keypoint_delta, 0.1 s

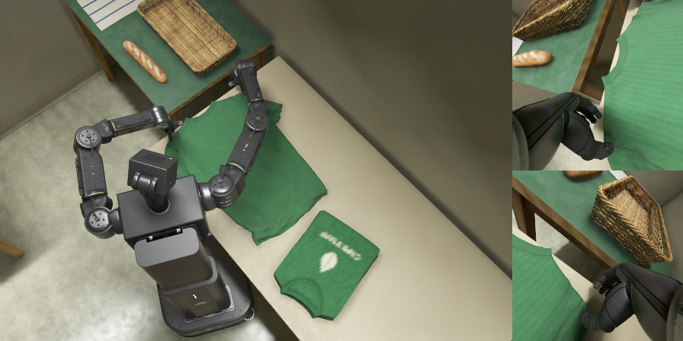R -151 1971 1257, 14 97 -21, -54 25 80, 42, tips 13 12 104, 18 67 105, 3 66 105, -10 66 103, -23 67 92. L -436 1971 1026, 3 93 -37, 7 -37 -93, 41, tips 13 -12 104, 18 -66 106, 4 -66 105, -11 -66 102, -23 -67 92. Base. Camera 2030, -4 92 40, 100 4 0

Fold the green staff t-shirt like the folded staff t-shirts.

R496487504498500504503498497t500501501i500500500m500500500r500501500l500500500 L498487507500501504500498496t500500500i500500500m500499500r500500500l500499500 B500500500
